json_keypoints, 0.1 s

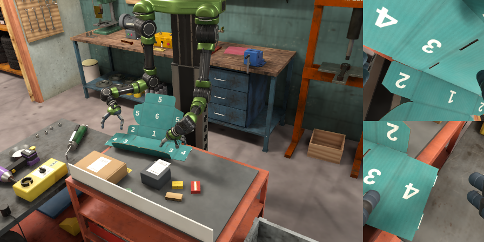R 508 -273 909, 75 29 -60, 48 -86 18, 103, tips 0 -61 145, 12 59 147, -12 59 147. L 513 182 904, -42 -30 -86, 61 -79 -1, 126, tips 0 73 145, 12 -72 147, -12 -72 147. Base. Camera 1819 942 1968, -76 -40 -52, -45 89 -4
{"right": {"points": [418.7, -307.2, 980.9, 479.1, -219.9, 897.9, 537.5, -325.4, 919.9], "thumb": [0.0, -60.6, 145.1], "index": [11.5, 59.3, 146.6], "middle": [-11.5, 59.1, 146.8]}, "left": {"points": [563.1, 218.3, 1007.1, 557.8, 123.9, 903.2, 468.7, 239.6, 905.3], "thumb": [0.0, 72.5, 145.4], "index": [11.5, -71.6, 146.8], "middle": [-11.5, -71.8, 146.6]}, "base": [0.0, 0.0, 0.000]}

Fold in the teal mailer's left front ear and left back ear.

{"right": {"points": [457.7, -291.7, 1003.4, 510.5, -202.9, 911.9, 528.1, -336.6, 893.6], "thumb": [0.0, -65.6, 145.1], "index": [11.5, 64.3, 146.6], "middle": [-11.5, 64.1, 146.8]}, "left": {"points": [549.9, 249.7, 1004.9, 560.6, 152.6, 903.9, 450.3, 248.3, 905.8], "thumb": [0.0, 72.8, 145.3], "index": [11.5, -71.3, 146.6], "middle": [-11.5, -71.4, 146.4]}}
